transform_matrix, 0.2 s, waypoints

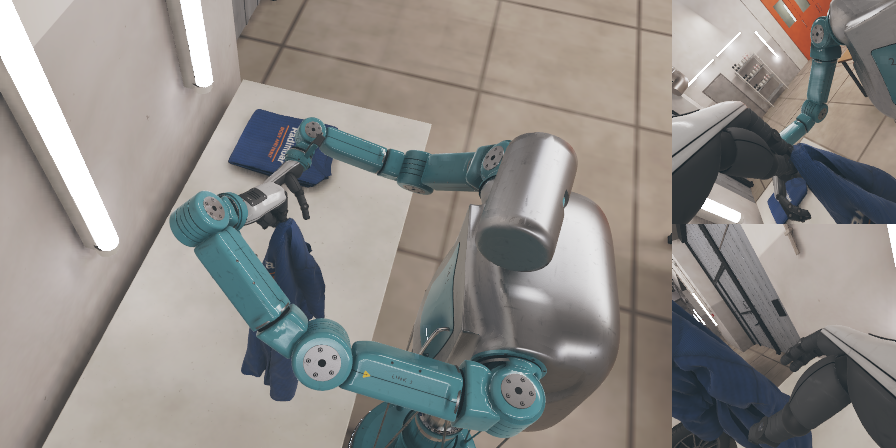R 475 -175 554, -40 85 -34, 90 43 1, 79, tips 15 1 125, 21 95 126, 4 96 125. L 450 -10 781, -12 -22 -97, 45 86 -25, 0, tips 14 -47 124, 23 -50 126, 4 -44 124. Base. Camera 270 615 1726, 6 -56 -83, -98 -17 4
right matrix: -0.153 0.903 -0.400 0.475 0.305 0.429 0.850 -0.175 0.940 0.008 -0.341 0.554; gripper: 0.079; thumb: 0.015 0.001 0.125; index: 0.021 0.095 0.126; middle: 0.004 0.096 0.125
left matrix: -0.885 0.450 -0.120 0.450 0.466 0.856 -0.223 -0.010 0.002 -0.253 -0.967 0.781; gripper: 0.000; thumb: 0.014 -0.047 0.124; index: 0.023 -0.050 0.126; middle: 0.004 -0.044 0.124
base: 0.000 0.000 0.000

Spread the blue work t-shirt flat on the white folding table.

right matrix: -0.200 0.867 -0.457 0.487 0.335 0.499 0.799 -0.146 0.921 0.007 -0.391 0.560; gripper: 0.072; thumb: 0.015 -0.002 0.125; index: 0.021 0.096 0.126; middle: 0.004 0.095 0.125
left matrix: -0.884 0.451 -0.121 0.450 0.467 0.856 -0.223 -0.010 0.003 -0.254 -0.967 0.782; thumb: 0.020 -0.083 0.104; index: 0.018 -0.023 0.111; middle: 0.005 -0.034 0.118
